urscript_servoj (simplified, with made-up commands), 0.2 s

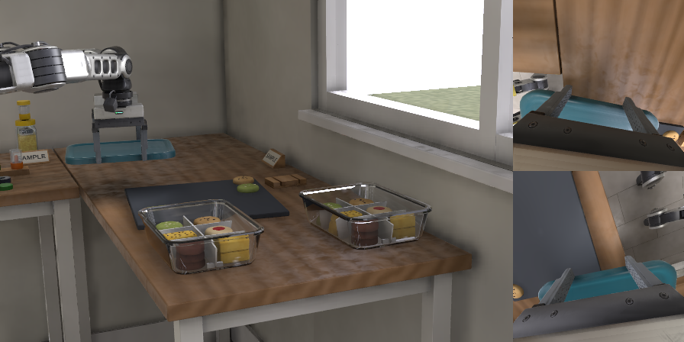R joints 94 -11 -102 45 -78 85 -27, 519 75 892, 0 -1 -100, -99 14 0, 93. L joints 86 41 -85 70 86 -92 -70, 549 287 892, 0 1 -100, 99 -14 0, 93. Torso joints 353. Base. Camera 211 -1736 1268, 32 92 -22, 94 -34 -3
right: servoj([1.6481, -0.1923, -1.7722, 0.7813, -1.3664, 1.4845, -0.4714])
right: rq_move(39)
left: servoj([1.5075, 0.7196, -1.4784, 1.2160, 1.4980, -1.6086, -1.2194])
left: rq_move(39)
set_torso([0.353])
set_base([0.000, 0.000, 0.0000])

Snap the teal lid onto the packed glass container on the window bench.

right: servoj([1.6502, -0.1924, -1.7675, 0.7867, -1.3638, 1.4749, -0.4594])
right: rq_move(40)
left: servoj([1.5075, 0.7182, -1.4745, 1.2234, 1.5075, -1.6079, -1.2152])
set_base([0.004, 0.000, -0.0117])
